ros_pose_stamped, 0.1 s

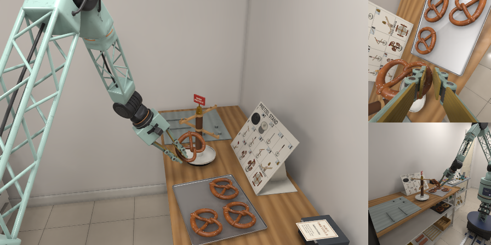R 701 -445 170, 8 -57 -81, -29 77 -57, 19. Base. Camera -290 -339 862, 88 -11 -47, -13 -99 -2
pose: {position: {x: 0.7014, y: -0.4452, z: 0.1704}, orientation: {x: 0.150, y: -0.941, z: 0.304, w: 0.007}}
gripper: {position: 0.0188}
base: {forward: 0.0000, left: 0.0000, turn_left: 0.000}

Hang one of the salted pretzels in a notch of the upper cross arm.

pose: {position: {x: 0.7162, y: -0.4394, z: 0.1780}, orientation: {x: 0.084, y: -0.953, z: 0.289, w: -0.032}}
gripper: {position: 0.0000}
base: {forward: 0.0001, left: 0.0001, turn_left: 0.000}
